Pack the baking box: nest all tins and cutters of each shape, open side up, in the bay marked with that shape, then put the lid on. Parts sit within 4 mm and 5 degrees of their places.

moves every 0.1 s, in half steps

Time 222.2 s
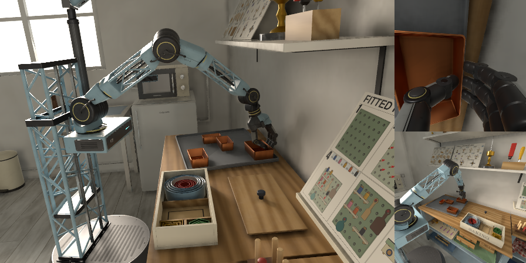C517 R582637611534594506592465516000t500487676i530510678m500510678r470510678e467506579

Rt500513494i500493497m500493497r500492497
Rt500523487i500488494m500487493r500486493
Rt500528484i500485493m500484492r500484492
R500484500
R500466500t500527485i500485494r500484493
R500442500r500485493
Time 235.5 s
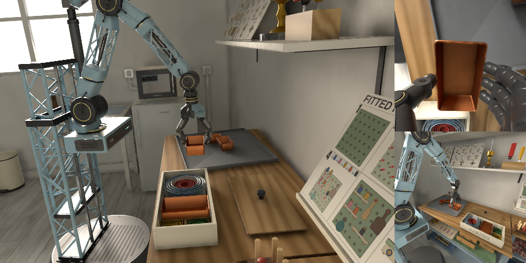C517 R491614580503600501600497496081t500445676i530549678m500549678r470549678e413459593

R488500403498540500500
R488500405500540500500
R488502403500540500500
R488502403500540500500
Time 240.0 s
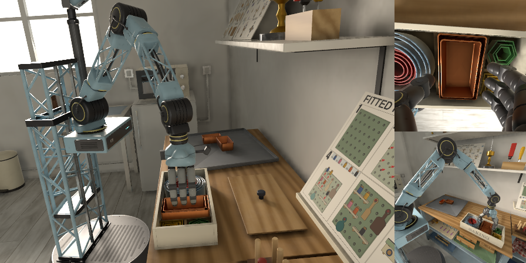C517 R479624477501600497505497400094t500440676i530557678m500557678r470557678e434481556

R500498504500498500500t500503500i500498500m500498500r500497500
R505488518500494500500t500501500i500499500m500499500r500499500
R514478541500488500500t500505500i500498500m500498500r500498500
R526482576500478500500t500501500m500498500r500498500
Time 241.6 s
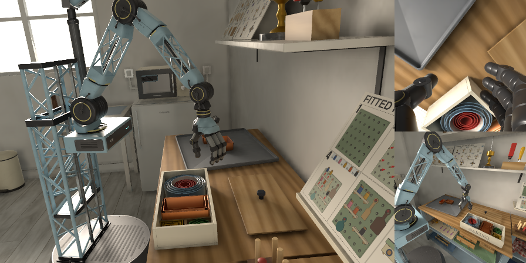C517 R503624555503600497576496435084t500446676i530553678m500553679r470552678e431469590

R541506623502464500500m500500499
R541504623502464500500
R539504622500462500500
R539504622500464500500
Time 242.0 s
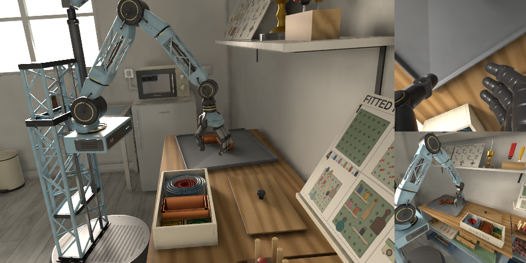C517 R511625581503600497590496457084t500446676i530553678m500553678r470552678e434470598

R541504625500464500500
R541504623502464500500
R541506623502462500500
R541504623500462500500
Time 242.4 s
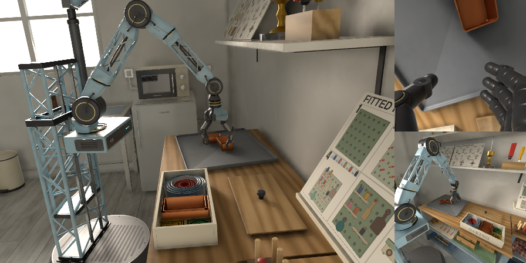C517 R519626606503600498598497481084t500446676i530553678m500553678r470552678e438472607

R541504623500464498500
R539504622502464500500
R539504616502466500500
R532504598500470498500
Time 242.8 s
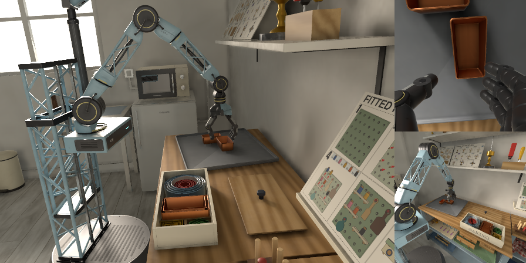C517 R527627631503600499600497507084t500446676i530553678m500553678r470552678e443477615

R524502576500478498500
R512500539502488498500
R505500510502496500500
hold
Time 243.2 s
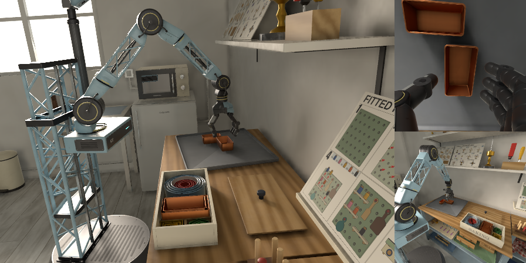C517 R530627641503600499598497518084t500446676i530553678m500553678r470552678e445480619

hold
R502516498502502498500
R504530498504502498500
R502534498
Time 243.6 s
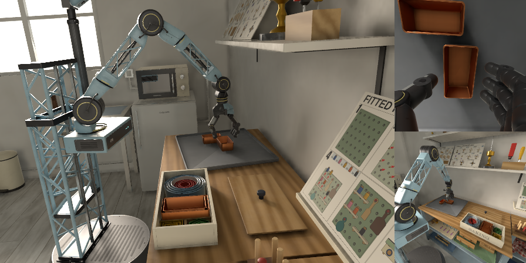C517 R530630641504600500599496517084t500446676i530553678m500553678r470552678e447481618

R500528500
R500522500
R500520500
R500512500
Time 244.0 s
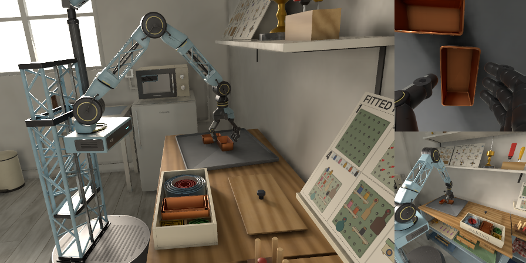C517 R531635641504600501599496517084t500446676i530553678m500553678r470552678e450483619

hold
R500500500
hold
Rt500502500i500498500m500498500r500499499
Rt500505500i500495500m500495500r500495499
Ri500495500r500495500
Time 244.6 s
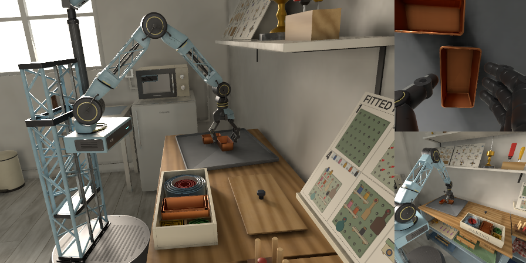C517 R530636641504600501599496517081t500447676i530551678m500551678r470551678e450484619

Rt500505500i500495500m500495500r500495500
Rt500505500i500495500m500495500r500495500
Rt500505500i500495500m500495500r500495500
Rt500501500i500495500m500495500r500495500
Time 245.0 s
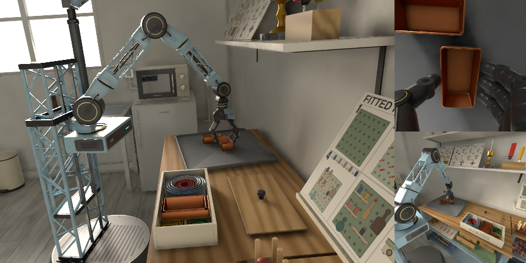C517 R530636641504600501599496517070t500452676i530545678m500545678r470544678e450484619

Rt500499500i500495500m500495500r500495500
Ri500501500m500495500r500501500
Ri500501500m500500501
Rt500506499i500498500m500499500r500498500
Rt500511499i500495500m500497500r500495500
R500496498t500513498i500493499m500494499r500493499
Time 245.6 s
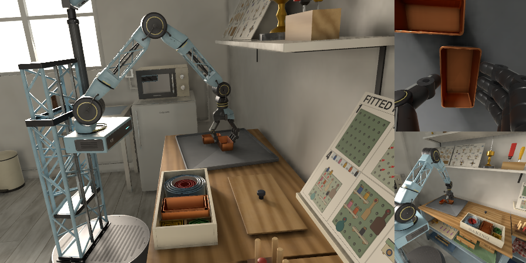C517 R530636641504600501599496517067t500453676i530542678m500542678r470542678e450484619

R498474494500502500500m500493499
R493450482500506500500t500512498i500492499m500492499r500492499
R481446445500516500500
R469460408500528500500r500493499
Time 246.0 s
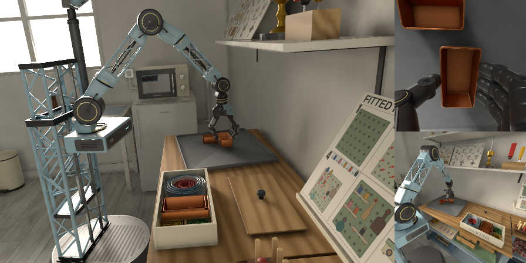C517 R529628637504600501599496512065t500454676i530542678m500542678r470542678e445479616

R463474382500534500500i500493499
R459476377500536500500
R457478377500538502500
R459480375500538502500
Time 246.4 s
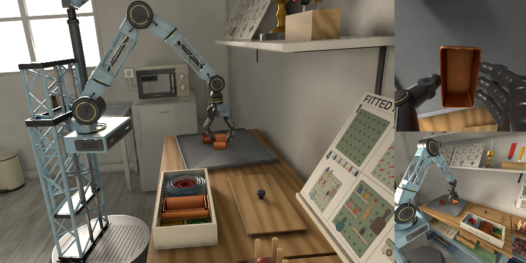C517 R521624612505600500599495486065t500453676i530542678m500542678r470542678e437472607

R459482377500538502500
R459480377500538500500
R459480377500536500500
R459480375500536502500
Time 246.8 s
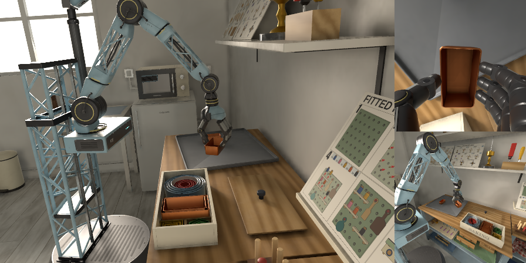C517 R514620587505600499592496461065t500453676i530542678m500542678r470542678e430468599

R459480375500538502500
R459480377500538500500
R459480377498536500500
R459480377498536502500
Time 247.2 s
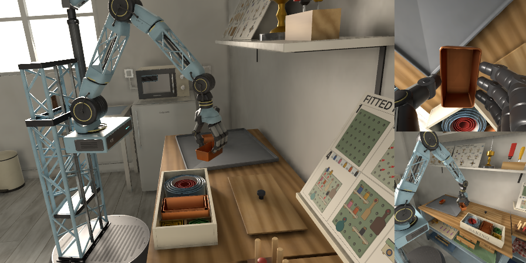C517 R506616561504600499578496438065t500453676i530542678m500542678r470542678e426465592

R461480378500536502500
R459480377500538500500
R459480375500538500500
R459480377498538502500
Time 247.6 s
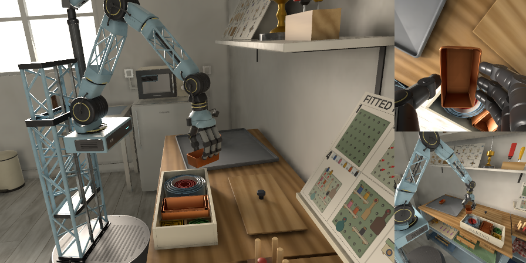C517 R498612536503600498559497419065t500453676i530542678m500542678r470542678e423465584

R459480377498538502500
R461480378500536500500
R459480377500536500500
R459482375498536500500
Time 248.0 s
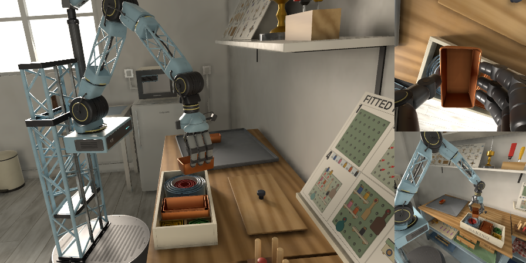C517 R490608510502600498536497407065t500453676i530542678m500542678r470542678e424467576

R461484380498536500500
R461490384500536500500
R466516396500532500500
R473542414498526502500
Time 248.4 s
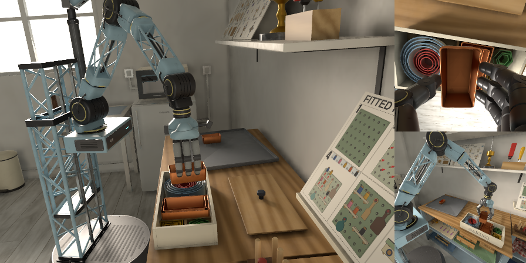C517 R482607487501600498511497401065t500453676i530542678m500542678r470542678e427472566

R481556441498518500500
R486552463498512500500
R493532482
hold
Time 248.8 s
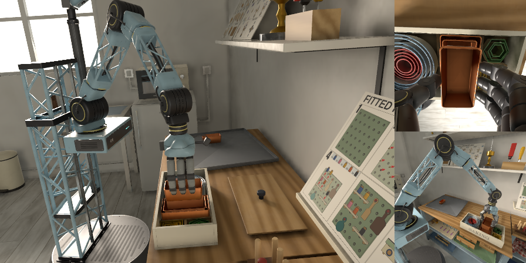C517 R480617477501600497502497400065t500453676i530542678m500542678r470542678e432478559

hold
hold
hold
hold
R498520502498498500500
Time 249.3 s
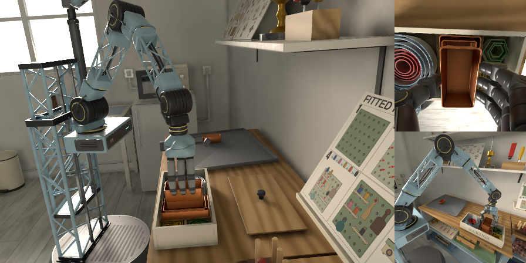C517 R480617477501600496502496400065t500453676i530542678m500542678r470542678e432478559

R498542502496496500500
R498556502
R498552500498498500500
R498542500
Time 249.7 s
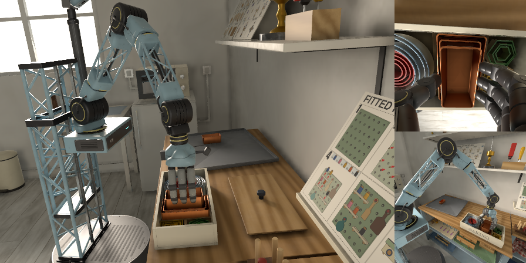C517 R479627477501600495504495400065t500453676i530542678m500542678r470542678e435481557

R500530500
R500514502
hold
hold
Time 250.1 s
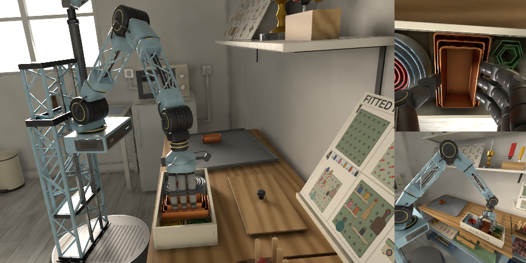C517 R479631478501600494504494400065t500453676i530542678m500542678r470542678e436483555

R500498500
Rt500509499i500495499m500495499r500495499
Rt500503500i500498500m500498500r500498500
R500498500t500499500i500501500m500501500r500501500
R500496500
R500494500i500501500m500501500r500501500
R500488500t500499500i500501500m500501500r500501500
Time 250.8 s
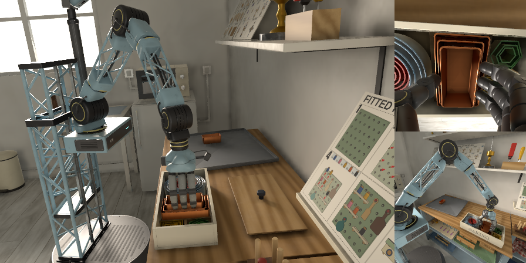C517 R479630477501600494504494400069t500451676i530543678m500543678r470543678e436483556

R500482500t500497500i500503500m500503500r500503500
R500468500t500496500i500506500m500507500r500506500
R500462500t500497500m500506500
R500470500r500504500
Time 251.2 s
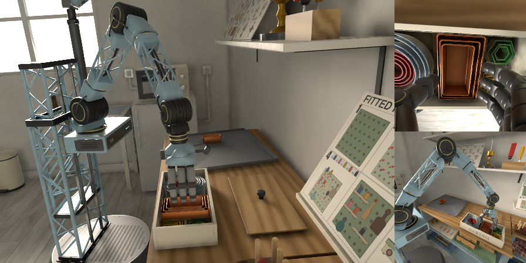C517 R479624477501600494504494400077t500449676i530548678m500549678r470548678e434480558

hold
Ri500501500
hold
R500498500t500499500i500502500m500502500r500502500
R500490496498500500500t500495500i500505500m500505500r500505500
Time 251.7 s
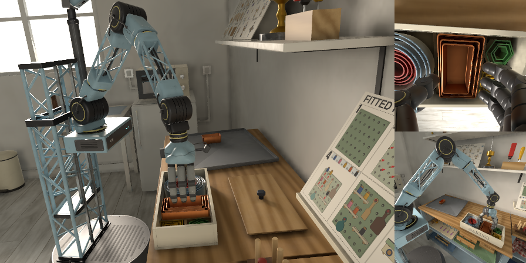C517 R479623477501600494504494400078t500448676i530549678m500549678r470549678e434480558

R501482488494500502500t500492500i500509500m500508500r500508500
R500480474486500501500t500489500i500511500m500510500r500510500
R502484462480500501500t500488500i500511500m500511500r500511500
R501488452474500500500t500488500i500511500m500511500r500512500
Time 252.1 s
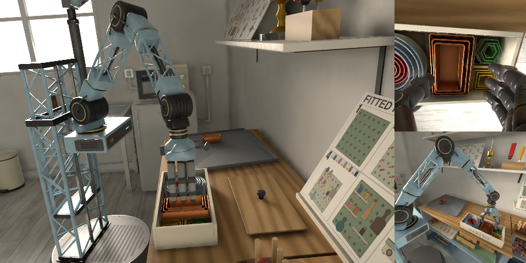C517 R480620472501599486504486401099t500438676i530561678m500560678r470560678e434479561

R503490446470500500500t500488500i500511500m500511500r500512500
R503494448470500500500t500488500i500511500m500511500r500511500
R503498456474500498500t500487500i500511500m500512500r500511500
R500500466480500499500t500488500i500511500m500511500r500511500
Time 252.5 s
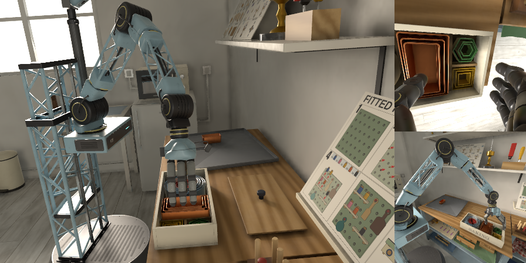C517 R480618462501595468504468405128t500424676i530575678m500575679r470575678e438480565

R499502476486500501500t500490500i500511499m500511499r500511499
R501502488492500502500t500489500i500511500m500510500r500511500
R500502496t500495501m500508500
Rt500495500i500504500r500504500
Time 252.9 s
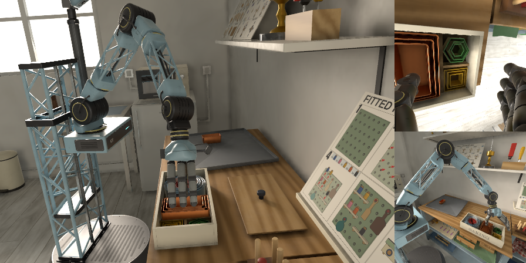C517 R481618458501592462504462408153t500411676i530589678m500589678r470590678e441482566

Rt500496500i500501500
R500502500
R500514500
R500528502498500498500
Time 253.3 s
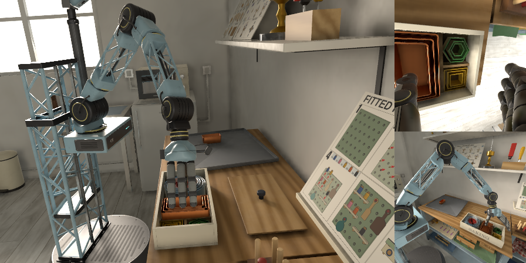C517 R480619458501592462504462408153t500407676i530590678m500590678r470590678e441482566

R500536502
R498534502
R500530500
R500528498
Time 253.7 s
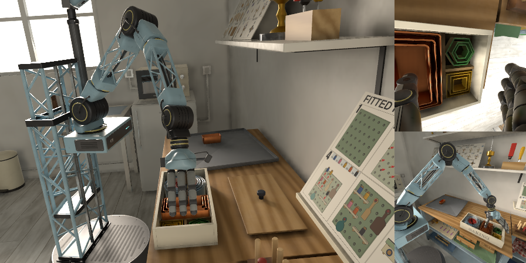C517 R480626459502592461504461408153t500407676i530590678m500590678r470590678e443485564

R501518490
R501508480
R502500474
R500498474
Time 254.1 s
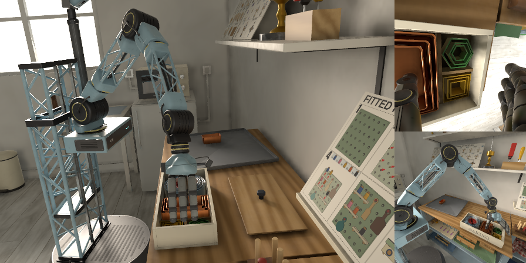C517 R481629456502592461504461408153t500407676i530590678m500590678r470590678e444487561

R500500474
R499500476
R499500484
R500500496
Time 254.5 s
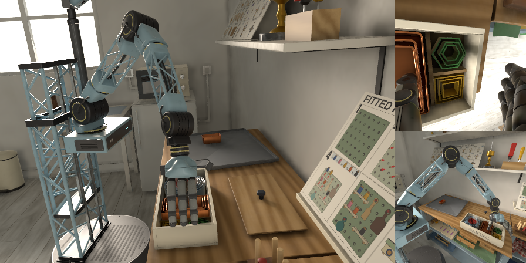C517 R481629451502592461504461408153t500407676i530590678m500590678r470590678e444489558

R501498510t500501500
R501500522t500501499
R498498528t500500499
R498500528
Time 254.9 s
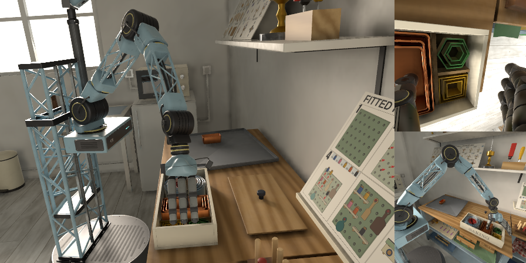C517 R481629454502592461504461408153t500408676i530590678m500590678r470590678e444487560

R498500526t500499500
R500500528
R500500528
R500500526
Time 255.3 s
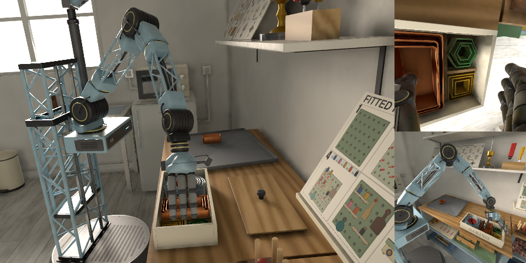C517 R480628460502592461504461408153t500407676i530590678m500590678r470590678e444486564

R499500518
hold
R498500496
R500496494
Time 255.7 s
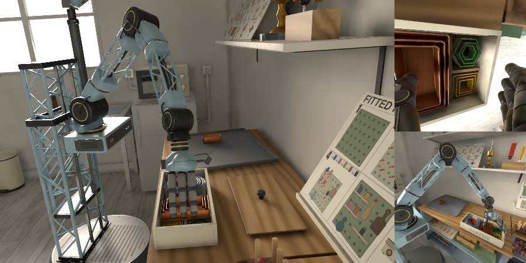C517 R480629462502592461504461408153t500407676i530590678m500590678r470590678e444485565

R500476496
R500452498
R500438500
R500442500
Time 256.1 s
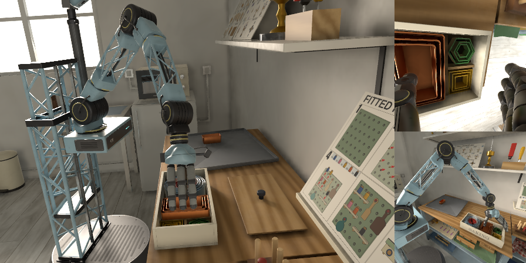C517 R480621461502592461504461408153t500407676i530590678m500590678r470590678e441481568

R500464500
hold
hold
hold
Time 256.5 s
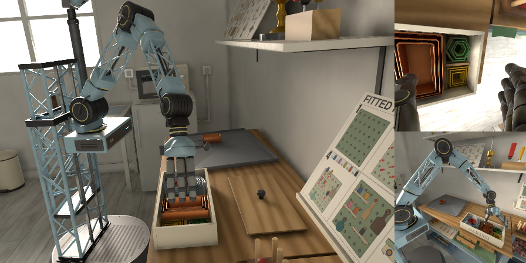C517 R480616461502592461504461408153t500407676i530590678m500590678r470590678e439479569

R503488522502500500500t500502500i500498500m500499500r500498500
R509478547t500505500i500495500m500495500r500494500
R517482587504498500500t500508500i500492500m500492500r500492500
R523498616506498502500t500510500i500490500m500490500r500491500
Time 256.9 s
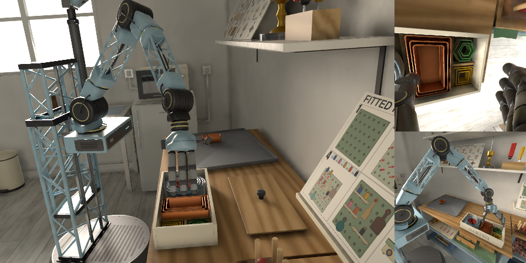C517 R482613470503593462504462407149t500413676i530585678m500585679r470584678e437476575

R522510632506498502500t500510500i500490500m500490500r500490500
R524510634506498502500t500509500i500490500m500490500r500490500
R524510636508496500500t500507499i500490499m500490499r500490499
R524510634508498500500t500506499i500489500m500490499r500489500
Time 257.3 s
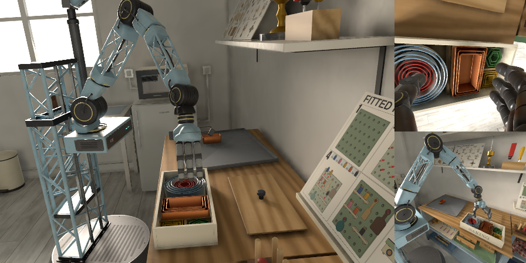C517 R486615497503594466506466406124t500424677i530571678m500571679r470571678e436472591

R524512634508498500500t500506499i500489500m500490499r500489500
R524510634508498502500t500507500i500489500m500490500r500489500
R524510634508498502500t500508500i500489500m500490500r500489500
R524510632508498502500t500509500i500489500m500489500r500489500
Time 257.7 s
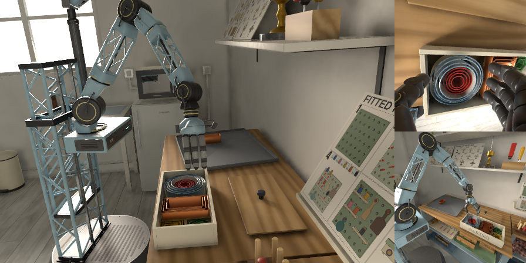C517 R490617525503596471508470405104t500431676i530557678m500559678r470557678e433469605

R524510634508498500500t500510500i500489500m500489500r500489500
R524510634508498500500t500510500i500495500m500489500r500495500
R524510634508496500500t500510500i500495500m500495500r500495500
R524510632508496502500t500510500i500496500m500496500r500496500e486494537
